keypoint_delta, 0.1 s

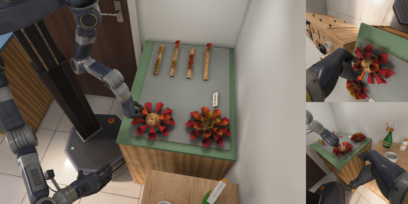R -275 892 289, -4 72 70, 98 -10 16, 96, tips 15 -12 123, 21 106 124, 4 106 125, -13 107 122, -28 104 102. L -101 937 582, 66 71 25, 26 -52 81, 7, tips 15 -31 124, 16 -62 125, 7 -45 63, -10 -42 56, -22 -41 51. Base. Camera 1066, -4 83 56, 100 5 0

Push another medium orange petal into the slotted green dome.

R500500500 L483512492502503487503496500t501493499i501507498m500500500r500500501l501501501 B500500500
